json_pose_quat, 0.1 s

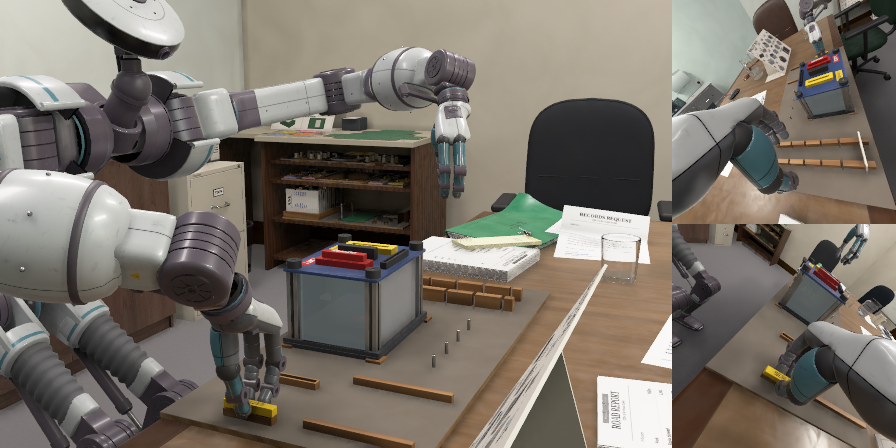R 661 -373 787, 1 0 -100, 0 100 0, 10, tips 21 43 153, 33 74 154, 9 74 154. L 709 306 971, 0 0 -100, -46 89 0, 62, tips 22 -17 153, 34 -99 155, 9 -99 155. Base. Camera 1177 -1154 1223, -43 88 -21, 90 44 -1
{"right": {"position": [0.661, -0.373, 0.787], "rotation": [0.003, 0.002, 1.000, 0.002], "gripper": 0.010, "thumb": [0.021, 0.043, 0.153], "index": [0.033, 0.074, 0.154], "middle": [0.009, 0.074, 0.154]}, "left": {"position": [0.709, 0.306, 0.971], "rotation": [0.001, -0.239, 0.971, 0.000], "gripper": 0.062, "thumb": [0.022, -0.017, 0.153], "index": [0.034, -0.099, 0.155], "middle": [0.009, -0.099, 0.155]}, "base": [0.000, 0.000, 0.000]}

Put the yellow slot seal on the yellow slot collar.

{"right": {"position": [0.661, -0.372, 0.787], "gripper": 0.000, "thumb": [0.022, 0.051, 0.151], "index": [0.033, 0.070, 0.153], "middle": [0.008, 0.070, 0.153]}, "left": {"gripper": 0.061}}
